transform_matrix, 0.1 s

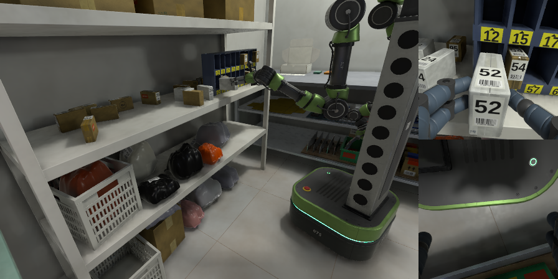R 31 -219 445, 0 0 -100, 100 0 0, 126, tips 0 -75 146, 12 74 147, -12 74 147. L 542 374 911, 94 26 -21, 26 -96 0, 35, tips 0 27 145, 12 -26 146, -12 -26 146. Base. Camera -369 1216 1114, 74 -52 -41, -59 -80 -6
right matrix: 0.001 1.000 0.000 0.031 1.000 -0.001 0.000 -0.219 0.000 0.000 -1.000 0.445; gripper: 0.126; thumb: 0.000 -0.075 0.146; index: 0.012 0.074 0.147; middle: -0.012 0.074 0.147
left matrix: 0.204 0.264 0.943 0.542 0.055 -0.965 0.258 0.374 0.978 -0.001 -0.211 0.911; gripper: 0.035; thumb: 0.000 0.027 0.145; index: 0.012 -0.026 0.146; middle: -0.012 -0.026 0.146
base: 0.000 0.000 0.000

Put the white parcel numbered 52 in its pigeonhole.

right matrix: 0.001 1.000 0.000 0.032 1.000 -0.001 0.000 -0.219 0.000 0.000 -1.000 0.445
left matrix: 0.204 0.273 0.940 0.565 0.057 -0.962 0.267 0.381 0.977 0.000 -0.211 0.911; gripper: 0.020; thumb: 0.000 0.018 0.143; index: 0.012 -0.017 0.144; middle: -0.012 -0.019 0.145
